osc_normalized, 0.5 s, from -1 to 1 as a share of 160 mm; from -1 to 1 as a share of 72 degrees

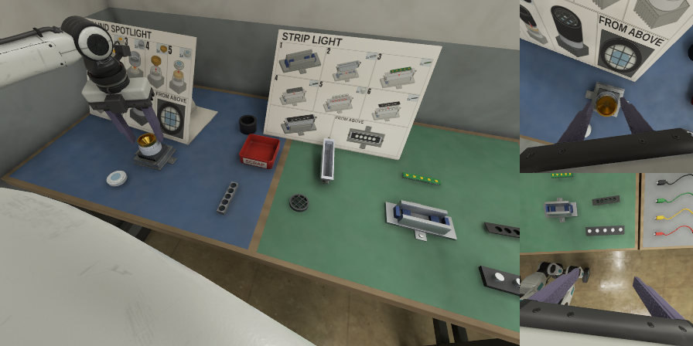R 351 -420 256, 0 0 -100, 0 -100 0, 128. L 414 539 79, 9 6 -99, 56 -83 0, 65. Base. Head 28 50. Camera 138 36 496, 57 30 -77, 47 -88 0

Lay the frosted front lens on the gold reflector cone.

[0.000, 0.000, 0.000, 0.000, 0.000, 0.000, -1.00, -0.144, -0.064, 0.110, -0.006, 0.012, 0.015, -0.09, 0.000, 0.000, 0.000, 0.000, 0.000]
